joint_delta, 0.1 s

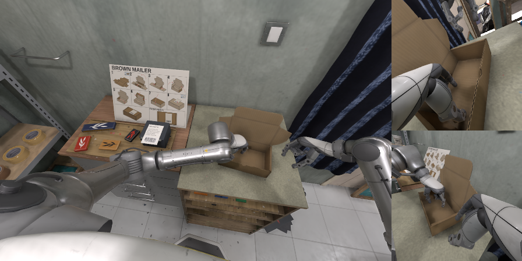R joints 12 41 -6 114 76 -79 1, 533 -263 977, -25 37 -89, 80 60 3, 24, tips 14 23 134, 17 79 135, 7 47 81, -11 43 71. L joints 34 19 -58 102 25 -65 24, 556 -61 886, 1 -1 -100, -65 76 -1, 41, tips 12 -12 134, 16 -91 136, 7 -47 80, -11 -43 71. Torso joints 846. Base. Head 15 50. Camera 125 20 1540, 62 17 -77, 26 -97 0

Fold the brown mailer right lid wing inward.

R500489517481487515570501t500500500i499499500m500500499r500500500 L502495494480507499496485t501494500i501496500m500500500r500500500 T499
